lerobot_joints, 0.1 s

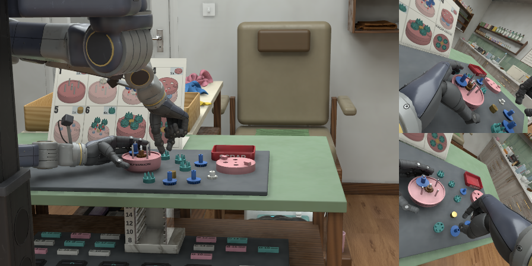R joints -64 90 109 123 -51 -45 -46, 430 -235 101, 2 1 -100, 87 -49 1, 4, tips 15 33 124, 16 61 124, 6 44 73, -10 41 65, -21 39 58. L joints 8 27 -45 60 116 -30 -28, 538 -137 52, -12 -96 -25, -97 17 -18, 96, tips 15 21 118, 21 -115 119, 4 -115 120, -12 -116 116, -28 -111 97. Torso joints 619. Base. Camera -1136 -505 485, 97 12 -22, 12 -99 -1
{"right_j1.pos": -64.2, "right_j2.pos": 89.7, "right_j3.pos": 108.9, "right_j4.pos": 123.5, "right_j5.pos": -51.0, "right_j6.pos": -45.2, "right_j7.pos": -45.8, "right_grip.pos": 4, "right_thumb_x.pos": 15.3, "right_thumb_y.pos": 33.2, "right_thumb_z.pos": 123.5, "right_index_x.pos": 15.8, "right_index_y.pos": 61.2, "right_index_z.pos": 124.5, "right_middle_x.pos": 6.2, "right_middle_y.pos": 43.6, "right_middle_z.pos": 73.2, "right_ring_x.pos": -9.9, "right_ring_y.pos": 40.5, "right_ring_z.pos": 65.0, "right_little_x.pos": -21.2, "right_little_y.pos": 39.4, "right_little_z.pos": 58.4, "left_j1.pos": 7.8, "left_j2.pos": 26.9, "left_j3.pos": -45.1, "left_j4.pos": 59.7, "left_j5.pos": 115.6, "left_j6.pos": -30.0, "left_j7.pos": -28.3, "left_grip.pos": 100, "left_thumb_x.pos": 14.7, "left_thumb_y.pos": 20.6, "left_thumb_z.pos": 117.7, "left_index_x.pos": 21.1, "left_index_y.pos": -115.0, "left_index_z.pos": 119.1, "left_middle_x.pos": 4.1, "left_middle_y.pos": -115.0, "left_middle_z.pos": 120.5, "left_ring_x.pos": -12.5, "left_ring_y.pos": -115.5, "left_ring_z.pos": 116.5, "left_little_x.pos": -27.7, "left_little_y.pos": -111.1, "left_little_z.pos": 97.5, "t1.pos": 618.5, "forward.pos": 0.0, "left.pos": 0.0, "turn_left.pos": 0.0}

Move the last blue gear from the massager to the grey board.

{"right_j1.pos": -65.3, "right_j2.pos": 94.5, "right_j3.pos": 105.4, "right_j4.pos": 116.7, "right_j5.pos": -65.5, "right_j6.pos": -41.2, "right_j7.pos": -34.4, "right_grip.pos": 9, "right_thumb_x.pos": 15.4, "right_thumb_y.pos": 29.8, "right_thumb_z.pos": 124.2, "right_index_x.pos": 15.0, "right_index_y.pos": 64.4, "right_index_z.pos": 125.1, "right_middle_x.pos": 6.3, "right_middle_y.pos": 43.6, "right_middle_z.pos": 74.1, "right_ring_x.pos": -10.0, "right_ring_y.pos": 40.8, "right_ring_z.pos": 64.8, "right_little_x.pos": -21.2, "right_little_y.pos": 39.4, "right_little_z.pos": 59.4, "left_j1.pos": 7.9, "left_j2.pos": 26.9, "left_j3.pos": -45.3, "left_j4.pos": 59.9, "left_j5.pos": 115.4, "left_j6.pos": -29.9, "left_j7.pos": -27.9, "left_grip.pos": 100, "left_thumb_x.pos": 14.6, "left_thumb_y.pos": 20.8, "left_thumb_z.pos": 117.6, "left_index_x.pos": 20.9, "left_index_y.pos": -115.1, "left_index_z.pos": 118.8, "left_middle_x.pos": 4.1, "left_middle_y.pos": -115.0, "left_middle_z.pos": 120.5, "left_ring_x.pos": -12.4, "left_ring_y.pos": -115.5, "left_ring_z.pos": 116.4, "left_little_x.pos": -27.9, "left_little_y.pos": -112.3, "left_little_z.pos": 96.4, "t1.pos": 617.6, "forward.pos": 0.0, "left.pos": 0.0, "turn_left.pos": 0.0}
